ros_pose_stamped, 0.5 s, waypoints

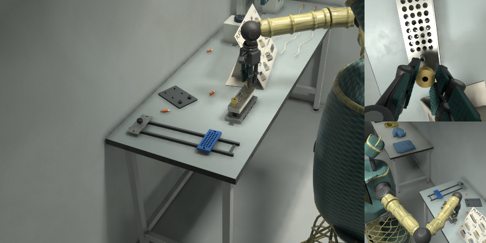R 616 -493 121, 0 0 -100, 90 -43 0, 27. Base. Camera 13 1145 1140, 41 -70 -58, -88 -47 -5
pose: {position: {x: 0.6161, y: -0.4933, z: 0.1215}, orientation: {x: 0.846, y: 0.533, z: -0.001, w: 0.000}}
gripper: {position: 0.0268}
base: {forward: 0.0000, left: 0.0000, turn_left: 0.000}

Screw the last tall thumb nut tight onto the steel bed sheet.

pose: {position: {x: 0.6158, y: -0.4938, z: 0.1208}, orientation: {x: 0.734, y: 0.679, z: 0.000, w: 0.000}}
gripper: {position: 0.0370}
base: {forward: -0.0001, left: 0.0000, turn_left: 0.000}
